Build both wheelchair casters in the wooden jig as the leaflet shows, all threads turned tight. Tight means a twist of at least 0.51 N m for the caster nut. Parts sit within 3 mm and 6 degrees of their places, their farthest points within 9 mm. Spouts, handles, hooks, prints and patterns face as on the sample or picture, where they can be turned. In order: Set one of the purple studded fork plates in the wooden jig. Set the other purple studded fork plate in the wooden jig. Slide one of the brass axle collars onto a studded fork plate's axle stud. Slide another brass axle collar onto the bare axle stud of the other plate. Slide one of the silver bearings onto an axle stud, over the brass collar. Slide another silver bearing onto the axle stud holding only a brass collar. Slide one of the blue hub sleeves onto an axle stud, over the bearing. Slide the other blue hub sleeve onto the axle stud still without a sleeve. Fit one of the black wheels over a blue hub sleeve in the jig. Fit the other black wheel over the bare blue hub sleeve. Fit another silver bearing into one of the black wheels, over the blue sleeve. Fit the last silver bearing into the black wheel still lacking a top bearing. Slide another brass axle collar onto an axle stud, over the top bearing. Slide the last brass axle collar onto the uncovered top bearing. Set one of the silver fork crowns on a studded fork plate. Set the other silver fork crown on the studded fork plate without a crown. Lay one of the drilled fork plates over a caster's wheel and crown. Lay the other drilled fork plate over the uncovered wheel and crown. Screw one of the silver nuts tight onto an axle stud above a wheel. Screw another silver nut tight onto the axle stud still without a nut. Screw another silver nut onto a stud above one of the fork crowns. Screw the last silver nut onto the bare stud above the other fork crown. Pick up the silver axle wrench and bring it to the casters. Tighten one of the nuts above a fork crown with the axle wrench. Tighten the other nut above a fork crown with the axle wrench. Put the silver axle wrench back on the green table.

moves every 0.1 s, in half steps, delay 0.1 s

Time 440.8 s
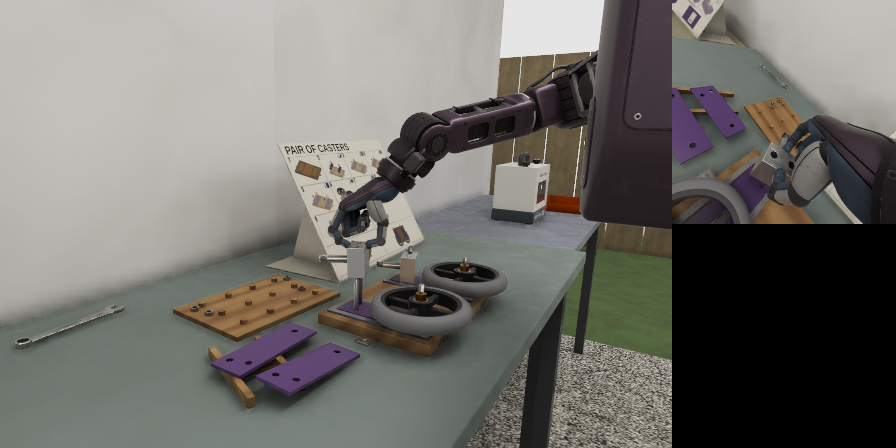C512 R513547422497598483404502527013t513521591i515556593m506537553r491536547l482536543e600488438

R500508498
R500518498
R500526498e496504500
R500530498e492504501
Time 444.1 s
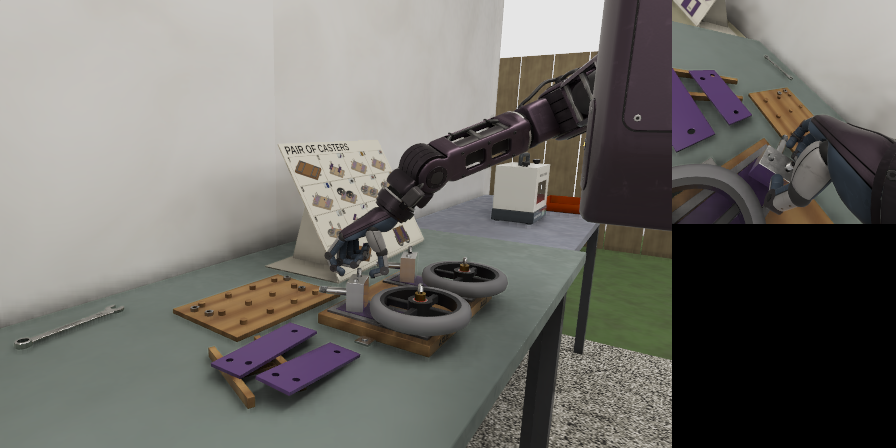C512 R513559422497598483404502527024t513514591i514565591m505538567r492534555l482533550e598492437

R500496498m500499498
R500490498
R500480498
R500466498
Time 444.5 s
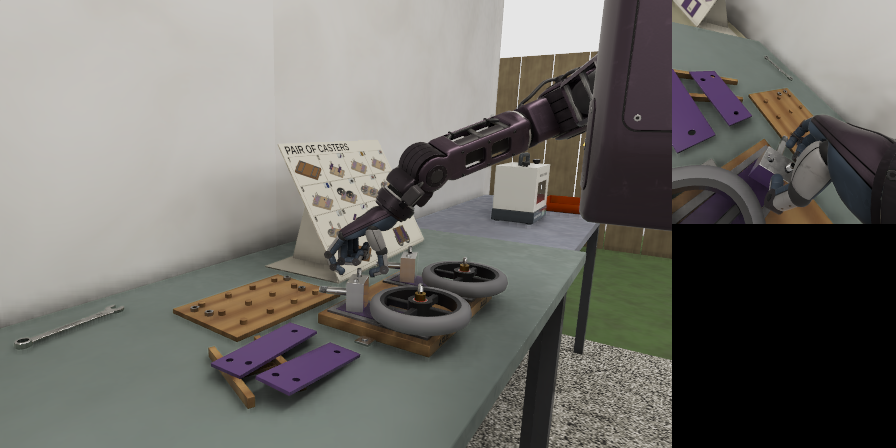C512 R513558422497598483404502527024t513514591i514565591m505537563r492534555l482533550e598491437

R500460498
R500462498
R500472498
R500486498
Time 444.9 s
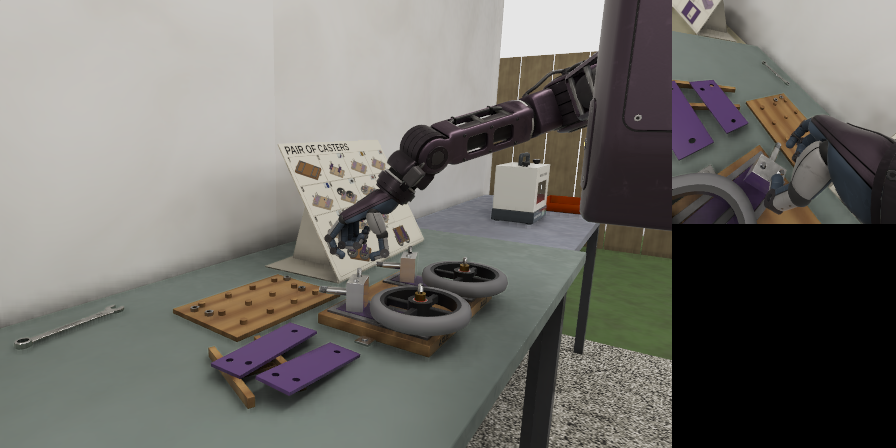C512 R513550422497599483404502527024t513514591i514565591m505537563r492534555l482533550e600488438

hold
hold
hold
Rt501498503i500502504m500500503
Rt501492509i501510511m499504518
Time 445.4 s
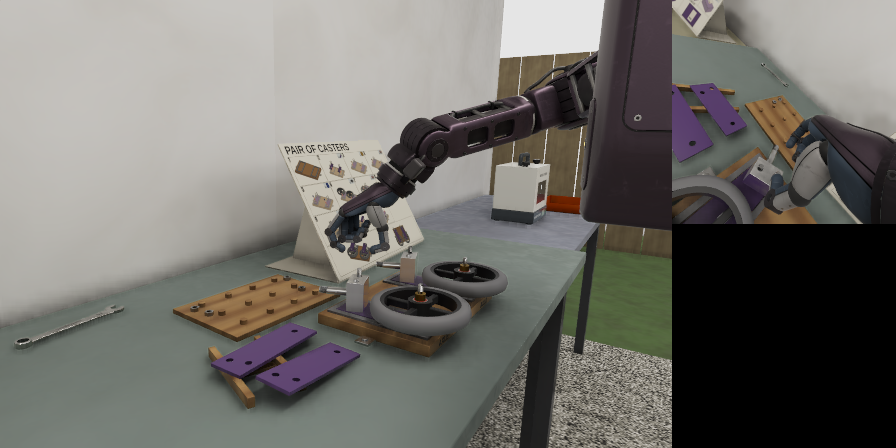C512 R513549422497598483404502527024t513514591i514565592m505536563r492534555l482533550e600488438

Rt502483513i503518513m499523536
Rt501479509i504519508m500544538
Rt500483504i505510503m501547524
Rt498491500i504505500
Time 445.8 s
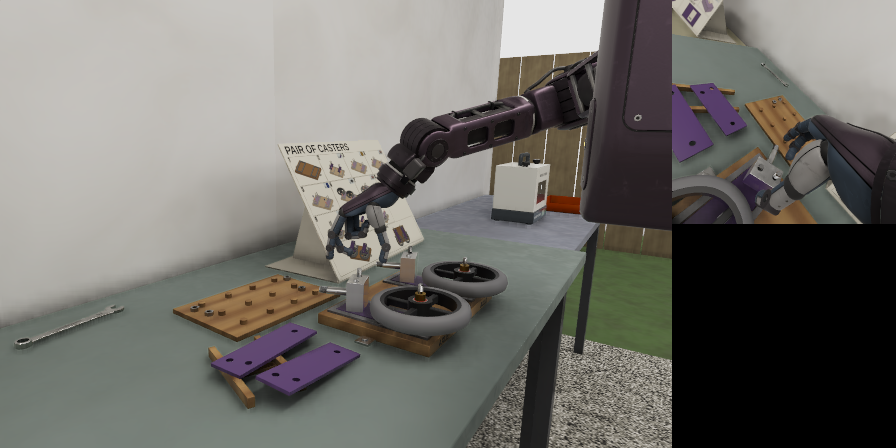C512 R513549422497598483404502527067t515496604i517586605m504565603r492534555l482533550e600488438

Rt498496499i503503499m501516500
hold
Ri500501500
Rm500501500 B499498504
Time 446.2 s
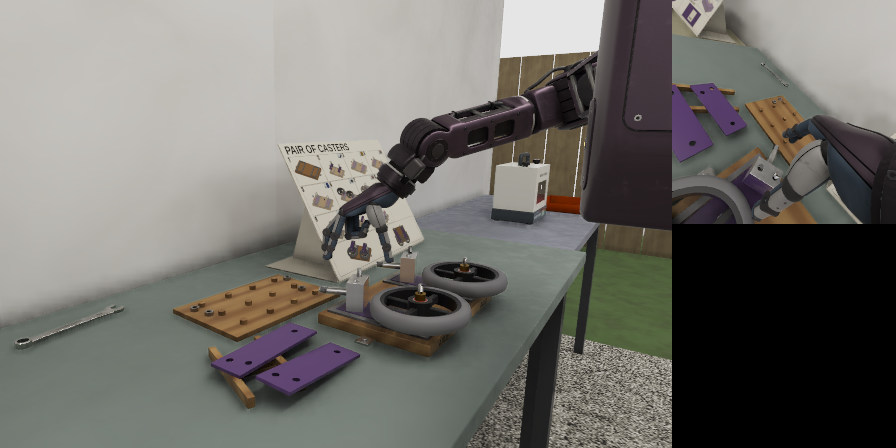C512 R513549422497598483404502527080t513490603i520587605m505589605r492534555l482533550e600488438

B497496511
B494492520
B491489528
B489486535
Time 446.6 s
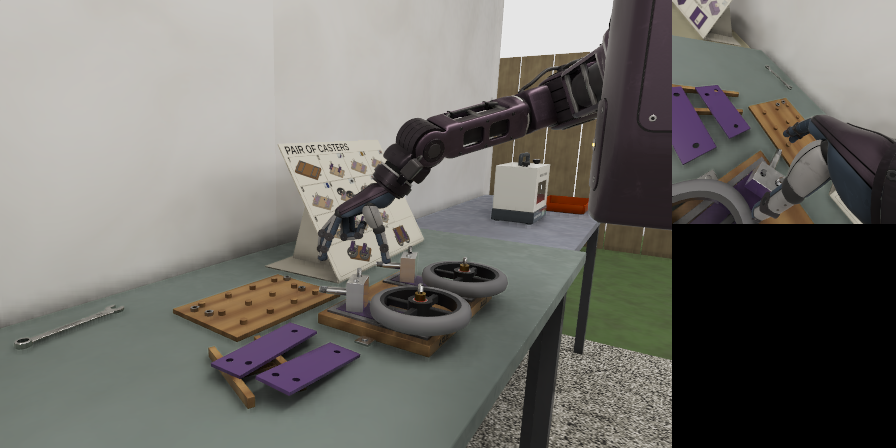C512 R511549420498598483403502523080t513489603i520589604m505590605r492534555l482533550e598488439

B488483542
B486480549
B484477556
B483475562
